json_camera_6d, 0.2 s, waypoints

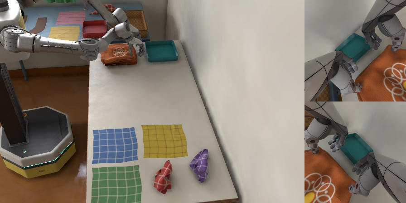R -117 -329 2152, -12 76 64, 91 -17 37, 40, tips 14 23 134, 25 78 136, 6 79 135, -11 79 131. L -143 -419 2252, -13 73 67, -99 -10 -7, 40, tips 14 -23 134, 25 -79 135, 7 -79 135, -11 -79 131. Base. Camera 1288, 2 -74 -68
{"right": {"position": [-0.117, -0.329, 2.152], "rotation": [-0.388, -0.628, 0.674, 0.914, -0.170, 0.367], "gripper": 0.040, "thumb": [0.014, 0.023, 0.134], "index": [0.025, 0.078, 0.136], "middle": [0.006, 0.079, 0.135], "ring": [-0.011, 0.079, 0.131]}, "left": {"position": [-0.143, -0.419, 2.252], "rotation": [-0.016, 0.674, -0.739, -0.992, -0.105, -0.074], "gripper": 0.040, "thumb": [0.014, -0.023, 0.134], "index": [0.025, -0.079, 0.135], "middle": [0.007, -0.079, 0.135], "ring": [-0.011, -0.079, 0.131]}, "base": [0.000, 0.000, 0.000]}

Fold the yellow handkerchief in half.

{"right": {"position": [-0.116, -0.332, 2.149], "rotation": [-0.388, -0.629, 0.673, 0.915, -0.174, 0.364], "gripper": 0.039, "thumb": [0.014, 0.023, 0.134], "index": [0.025, 0.079, 0.135], "middle": [0.007, 0.079, 0.135], "ring": [-0.011, 0.079, 0.131]}, "left": {"position": [-0.143, -0.423, 2.249], "rotation": [-0.021, 0.676, -0.736, -0.992, -0.105, -0.068], "gripper": 0.040, "thumb": [0.014, -0.022, 0.134], "index": [0.025, -0.078, 0.135], "middle": [0.007, -0.079, 0.135], "ring": [-0.011, -0.079, 0.131]}, "base": [0.000, 0.000, 0.000]}
